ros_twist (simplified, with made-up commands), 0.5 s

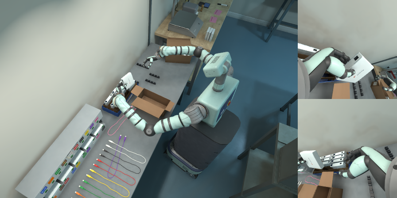R 630 41 222, -21 90 -39, 94 7 -35, 28, tips 12 19 104, 20 60 105, 5 60 105. L 634 295 223, 11 -99 -6, -89 -12 43, 18, tips 12 -23 104, 20 -53 105, 6 -54 105. Base. Camera -84 922 1348, 35 -46 -81, -77 -64 3

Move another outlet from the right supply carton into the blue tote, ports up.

right_twist: {linear: {x: -0.036, y: -0.223, z: -0.042}, angular: {x: -0.44, y: -0.32, z: 0.31}}
right_gripper: {position: 0.029}
right_thumb: {thumb_x: 0.000, thumb_y: 0.000, thumb_z: 0.000}
right_index: {index_x: 0.000, index_y: 0.000, index_z: 0.000}
right_middle: {middle_x: 0.000, middle_y: 0.000, middle_z: 0.000}
left_twist: {linear: {x: 0.022, y: 0.064, z: 0.016}, angular: {x: 0.67, y: -0.02, z: -0.15}}
left_gripper: {position: 0.003}
left_thumb: {thumb_x: 0.000, thumb_y: 0.000, thumb_z: 0.000}
left_index: {index_x: 0.000, index_y: 0.000, index_z: 0.000}
left_middle: {middle_x: 0.000, middle_y: 0.000, middle_z: 0.000}
cmd_vel: {linear: {x: 0.000, y: 0.000}, angular: {z: 0.000}}
